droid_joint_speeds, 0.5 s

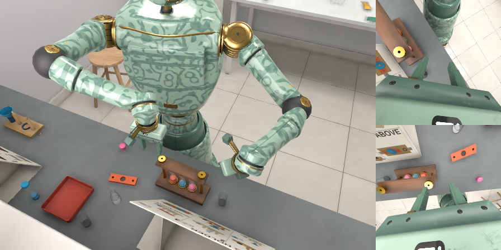R joints 117 11 -113 106 124 -81 123, 422 -11 201, 1 -1 -100, -18 -98 1, 50. L joints 65 48 -55 93 151 -142 -53, 435 261 166, -44 -23 -87, -48 88 0, 50. Torso joints 275. Base. Camera 989 220 1002, -65 -12 -75, -15 99 -2

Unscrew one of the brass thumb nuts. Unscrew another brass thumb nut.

[0.02, -0.15, -0.05, -0.13, 0.03, 0.08, 0.33, 0.55, 0.44, -0.22, -0.52, 0.28, -0.44, 0.09, -1.11, 0.55, 0.000, 0.000, 0.000, 0.000]
